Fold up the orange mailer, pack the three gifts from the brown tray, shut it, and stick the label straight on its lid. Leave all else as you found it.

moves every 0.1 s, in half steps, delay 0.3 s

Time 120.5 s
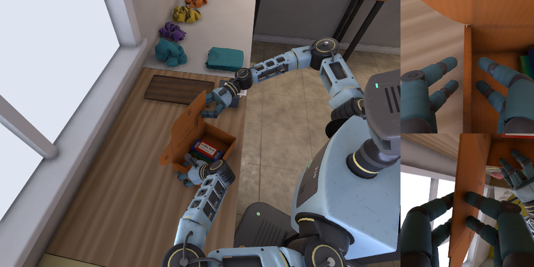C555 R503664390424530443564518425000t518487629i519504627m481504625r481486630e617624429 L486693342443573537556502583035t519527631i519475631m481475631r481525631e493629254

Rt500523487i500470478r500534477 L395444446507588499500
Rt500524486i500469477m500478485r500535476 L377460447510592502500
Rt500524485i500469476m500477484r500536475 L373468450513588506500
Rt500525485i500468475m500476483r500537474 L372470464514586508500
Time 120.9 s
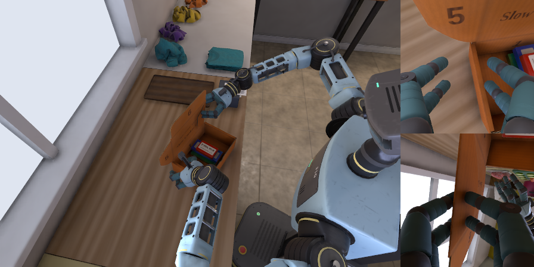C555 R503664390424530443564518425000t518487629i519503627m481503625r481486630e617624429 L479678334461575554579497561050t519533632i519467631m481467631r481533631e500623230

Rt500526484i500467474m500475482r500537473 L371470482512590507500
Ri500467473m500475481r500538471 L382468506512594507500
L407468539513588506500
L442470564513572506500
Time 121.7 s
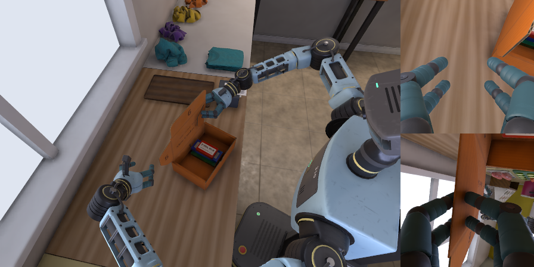C555 R502664390424530443563518425000t518487629i519503627m481503625r481486630e617624429 L448670333516568571598499479050t519533632i519467631m481467631r481533631e496628239

L558502457499440502500
L569504447500426500500
L581506452502416501500
L595504467503416499500t500501499
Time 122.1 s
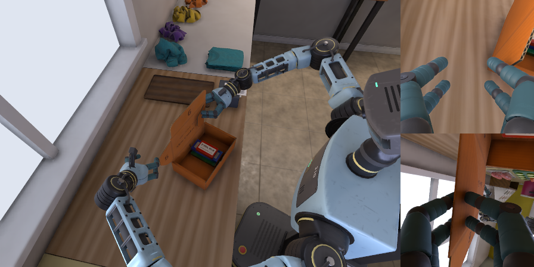C555 R502664390424530443564518425000t518487629i519503627m481503625r481486630e617624429 L453669337512568573599500484050t519533632i519467631m481467631r481533631e495628241

L601502487504420500500
Rt501527483i500467475m500475482 L598500505504430500500t500503500
L584498523504444500500t500505501
L568496534504462502500
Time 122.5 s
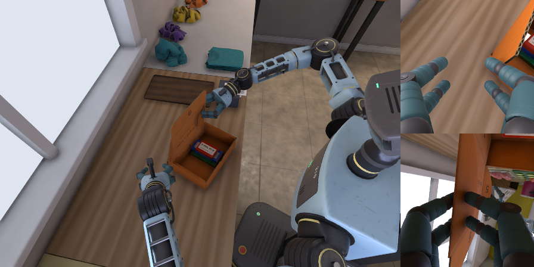C555 R503664390424530443564518425000t518487629i519503627m481503625r481486630e617624429 L464671329479568570596501528047t519530631i519467631m481467631r481533631e504625222

L551498537502484501500t500505500
R505508498503500503500 L538502534499500497500e481482535
R515508491510500513500 L526510520497506486500
R525510482518500525500 L522518505496504474500
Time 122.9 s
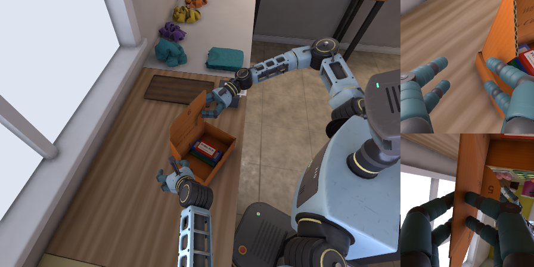C555 R502664390424530443563518425000t519487629i519503627m481503625r481486630e617624429 L477671332459567562584500555049t518533631i519467631m481467631r481533631e505625221

R536514476524500536500 L524526491494498463500
R542516472529500545500 L528532486495494456500t501501501
R543520471530500548500 L529536484495494450500
R544522473533496545500 L528540486499494447500
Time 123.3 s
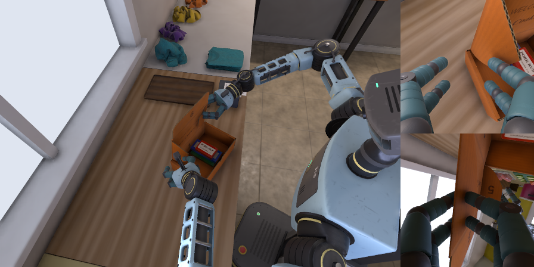C555 R504664389422527444562527426000t519488629i519503627m481503625r481486630e619626429 L481672335466570562584494553051t518534631i519467631m481467631r481533631e503622225

R541524476539480536500 L526542485503496447500
R539524480544466525500 L523542486504496450500t500501500
R536526483548456514500 L521540487502498455500
R533526484547456507500e481466505 L516534489499498462500
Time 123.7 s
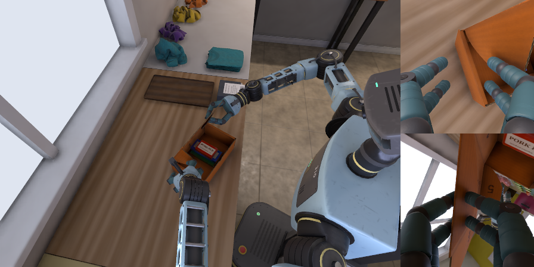C555 R511667385417517447553552433000t519488629i519503627m481503625r481486630e628636429 L486678332483578560578474556051t519534631i519467631m481467631r481533631e503623224

R527526488544462504500t499525484i500465473m500474481 L511524494496500470500
R524522491539468501500i500465471m500473479 L505512493495500476500
R516518494530478500500 L496504485494500482500
R513512495522484501500t500523486i500463470m500471477r500536473 L490500478497500488500
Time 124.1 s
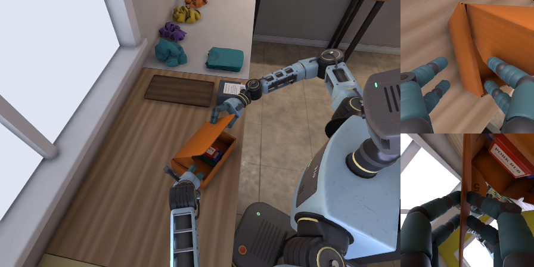C555 R516671382428525436560570460000t519489628i519505629m481505626r481487629e629636429 L489685330502580560569455557050t519533631i519467631m481467631r481533631e503626223

L491500481
Lt500499500
Ri500463469m500470476 L498498495
hold
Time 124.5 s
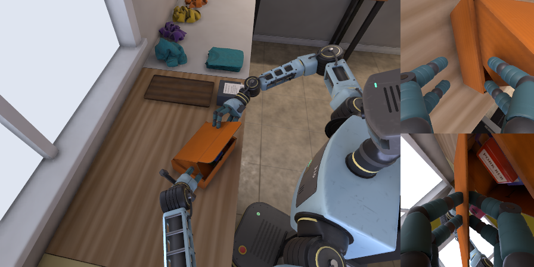C555 R519674381436535432563575479000t519490627i519505629m481506627r481488628e627632429 L488686328510581558564450558051t519534631i519467631m481467631r481533631e503627223

hold
hold
Rt500522487m500469475r500535475
L502500501
hold
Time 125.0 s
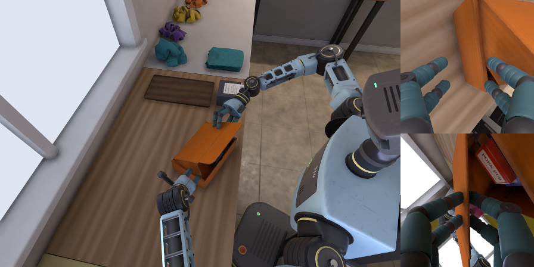C555 R519674381436536432563575480000t519490627i519505629m481506627r481488628e626632429 L488686327510581558564450558050t519533631i519467631m481467631r481533631e503628223

hold
Ri500462468m500469474
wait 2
L516456494480496502500e494470515
L530412487457492503500e488440532
L541374481439486506500e484410556
L544362478431484508500e486396574
Rt500522488i500462467m500469473r500535476 L545362480431484509500
L549368488433486508500
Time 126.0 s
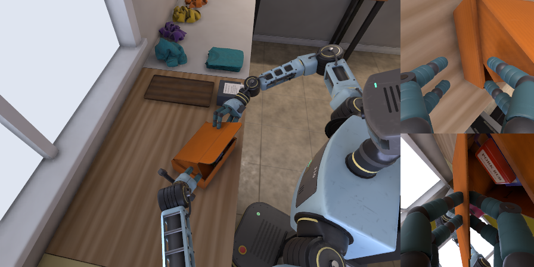C555 R519674381436536432563575480000t519490627i519505629m481506627r481488628e626631429 L489681327509585552563455563050t519533631i519467631m481467631r481533631e503624224

L560392513443488506500
L571420542457492503500
L584456578473494502500e508434629
Rt500521488m500468472 L592482605487498501500e512450634
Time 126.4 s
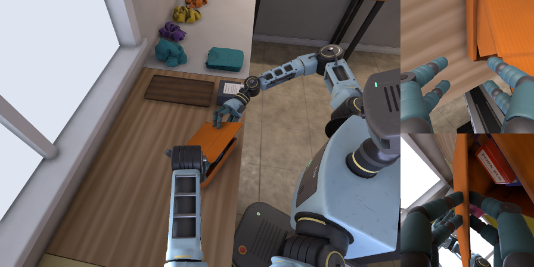C555 R519674381436536432563575480000t519490627i519505629m481506627r481488628e626631429 L495661323502598520559483579050t519533631i519467631m481467631r481533631e501609236

L597500620e519462639
L598506627
L599508630
L598512621502500501500
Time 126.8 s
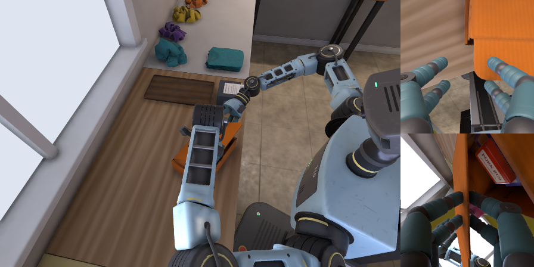C555 R519674381436536432563575480000t519490627i519505629m481506627r481488628e626631429 L507651332500600500556500583050t519533631i519467631m481467631r481533631e502597255

L589524577507500505500
Ri500462466m500468471r500534477 L577540529512500512500
Rt500519490i500464469m500470474r500531480 L560554491516500518500
Ri500463468m500469472r500532479 L546562474517500520500e511480490
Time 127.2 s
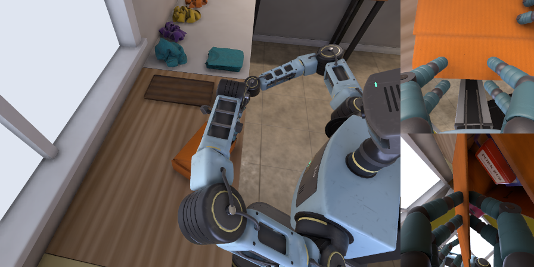C555 R519675381436536432563575480000t519490627i519505629m481506627r481488628e626632429 L522652352500600499556501583050t519533631i519467631m481467631r481533631e507594277

Rt500517492i500466473m500471477r500528484 L533570475518500523500
Rt500520489i500464468m500467471r500530481 L523578482517502527500t499500500
R497496501t500522488i500463466m500465468r500530480 L508584491518502529500
L496586500520502530500
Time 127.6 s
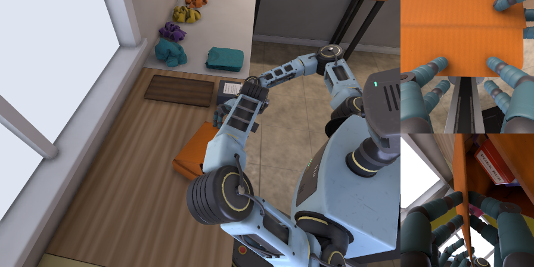C555 R519675381437536432563575481000t519489628i519505629m481507628r481489628e626632429 L532659355491599505555500583050t519533631i519467631m481467631r481533631e510592281

L478574510519502528500t499500500
L466558518516500524500
L459538524512500518500
R503498497503500499500 L459524524508500512500
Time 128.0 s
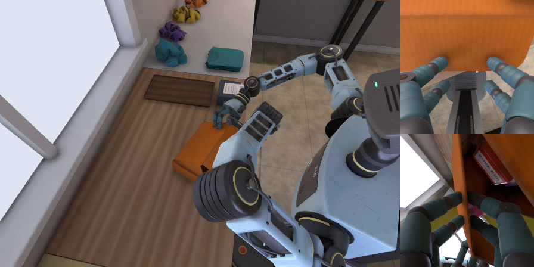C555 R519675381437536432563576481000t518489628i519505629m481508628r481490628e626632429 L534671354476596515555500583050t519533631i519467631m481467631r481533631e513589283

R507502494512494498500 L469518517i500500501
R510510491521486496500 L484520506
R514516488535480493500 L497526497
R514522488543478492500 L505532493
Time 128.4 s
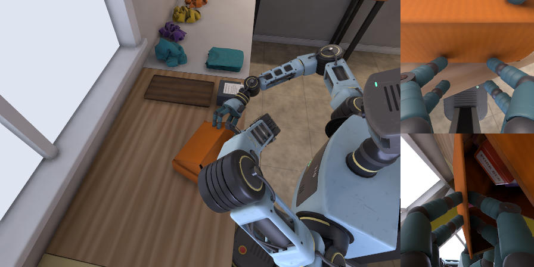C555 R519675381436536432563575481000t519489628i519505629m481507627r481489628e626632430 L529678358466591522555500583050t518533631i519467631m481467631r481533631e515590288

R514526488543480497500t500521489i500462465r500533479 L510534491t501501500
R512526488537486501500t500520489i500461463m500466468 L513526490501500498500e505504513
R510520491525490502500 L516496487497500492500
Rt500519490m500465466r500532481 L516460487491500485500t501500500
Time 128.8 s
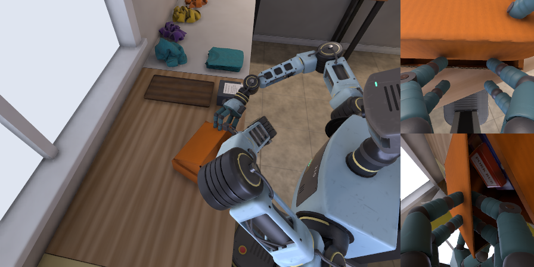C555 R520677381442547433565576496000t519490627i519506630m481506627r481488628e624628429 L527682358465591523556501583050t518533631i519467631m481467631r481533631e514591289

L505430493487500479500
L488418502483500473500i500500499
L469424506481500472500
Rt500518491i500460462m500464465r499531482 L454440506481500472500
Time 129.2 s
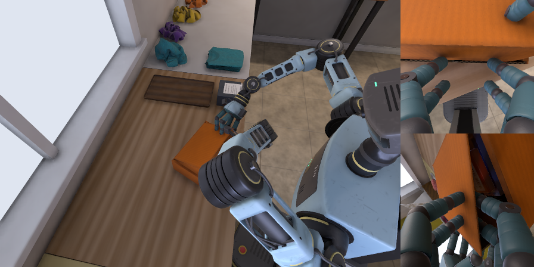C555 R521680380445556437564576511000t519491627i519506630m481507628r481489628e623626429 L530682357469593521556500583050t518533631i519467632m481467631r481533631e514591288

L435464498483500473500
L426488490486500477500
Ri500460460m500464464 L440500487489500484500
hold
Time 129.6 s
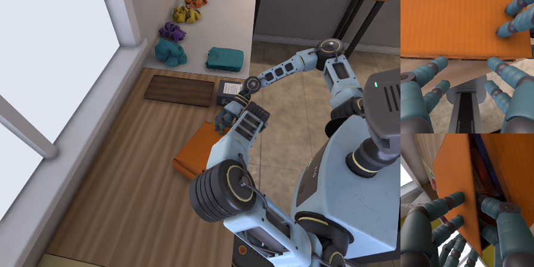C555 R522680380445556438564576511000t519491627i519506630m481507628r481489628e623626429 L525671358482598511556500583050t519533631i519467631m481467631r481533631e509594283

Ri500460461r499530483
L497500497500500500500
hold
hold
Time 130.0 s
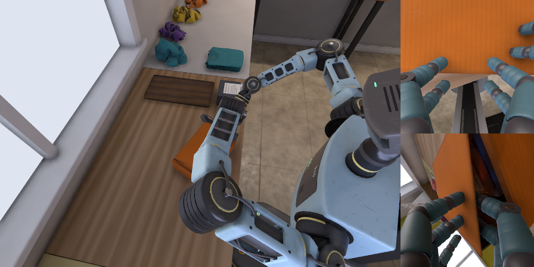C555 R522680380445556438564576511000t519491627i519506630m481507628r481489628e623626429 L517670357491599506556500583050t519533631i519467631m481467631r481533631e505597281

Rt500509496i500475483m500478484r500516493 L509510499
Rt500499500i500499500m500499500r500499500 L516522503
R501500498502498496500t500498500i500502500m500502500r500498500 L516524503
R502498501501498494500t500496501i500504500m500504500r500496501 L513518501
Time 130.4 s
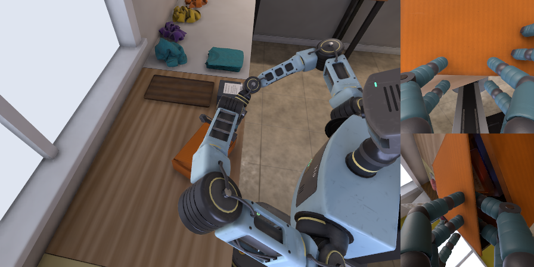C555 R522680380445556438564576511000t519491627i519506630m481507628r481489628e623626429 L517670356491599506556500583050t519533631i519467631m481467631r481533631e505598280

R501498503t500488502i500516500m500513501r500489502 L505510498
R504498506t500483503i500521499m500517501r500484503
R507500509t500488502m500517501r500490502 Li500501501
R509502510t500495502i500508500m500512501
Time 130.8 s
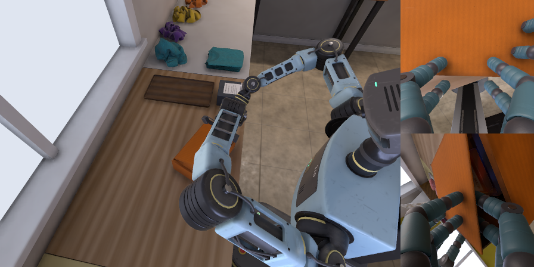C555 R522680380447557437566575512008t519487628i519511631m481512629r481485628e623625429 L519673357491599506556500583051t519533631i519466631m481467631r481533631e505598282

R510502513i500501501m500508501r500499501 Li500501501
R510500513500502500500
R510496517i500499500m500501500
R514494523m500495500 Li500502500
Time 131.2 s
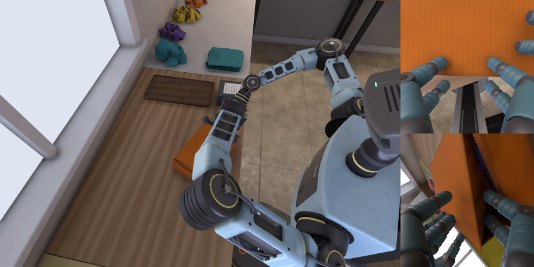C555 R523680382447557437566574512039t519473631i519528631m481533631r481474631e624626429 L519674357491599506556500583051t519533631i519466631m481467631r481533631e505598282

R524492541m500493500
R538486560m500491500 L502502496
R556472578m500495500 L507514494i500499500
R570456591503504499500m500498500 L511530490i500498500
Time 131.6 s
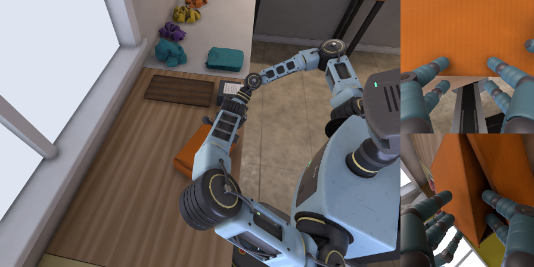C555 R525680386447557438566574511038t519473631i519527631m481531631r481473631e627626429 L519674357491599506556500583048t519533631i519469631m481467631r481533631e505598282

R583456601509516499500 L514544487
R589462608516530498500 L514552487
R593476612522542499500 L514554488
R595484613525550498500 L511554490i500498501e498514514
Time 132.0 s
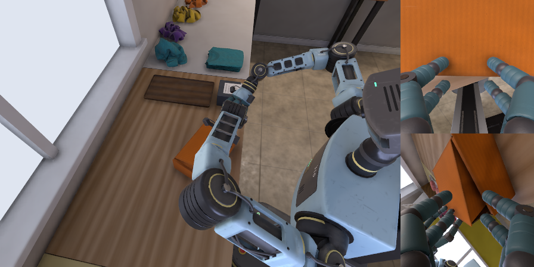C555 R533676397446558439566574511038t519473631i519527631m481527631r481473631e635628428 L520677357491599506556500583049t519533631i519468631m481467631r481533631e505599283

R594488615529554499500e609560434 L507546494
R592490616529558499500e595558430 L504536495
R591490617529558499500e580556430 L502522496
R591490617529558499500e569544431 L497504497
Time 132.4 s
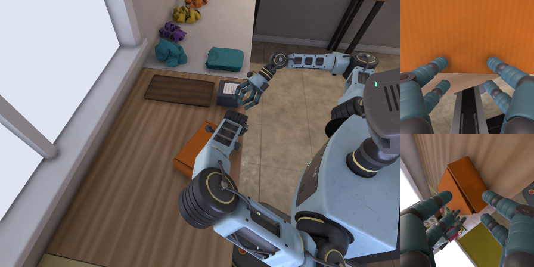C555 R547672415435563458568573505038t519473631i519527631m481527631r481473631e655634421 L521685355491599506556500583050t519533631i519467631m481467631r481533631e504601284

R591492617529558497500e555536437 L486470496
R587492611528554497500e546526444 L467436495499500497500
R563494581520540498500 L429426493498500495500
R539494545513524499500 L391440490497500492500i500501499
